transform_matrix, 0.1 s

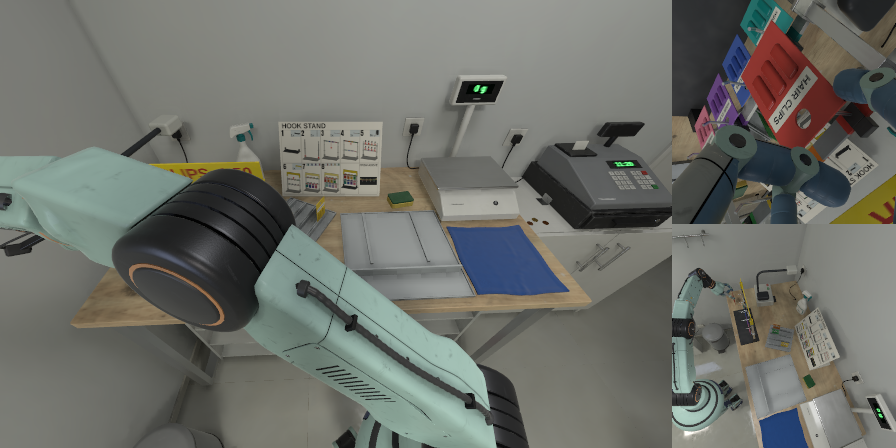R 572 357 298, 48 -26 -84, 74 -40 55, 59, tips 0 29 103, 37 21 147, -36 21 147. Base. Camera 39 168 678, 60 -37 -71, -52 -85 0
matrix: 0.473 0.736 0.484 0.572 0.881 -0.396 -0.258 0.357 0.001 0.549 -0.836 0.298; gripper: 0.059; thumb: 0.000 0.029 0.103; index: 0.037 0.021 0.147; middle: -0.036 0.021 0.147
base: 0.000 0.000 0.000

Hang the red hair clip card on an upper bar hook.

matrix: 0.465 0.742 0.482 0.583 0.885 -0.391 -0.252 0.351 0.001 0.544 -0.839 0.295; gripper: 0.044; index: 0.032 0.021 0.147; middle: -0.031 0.020 0.147
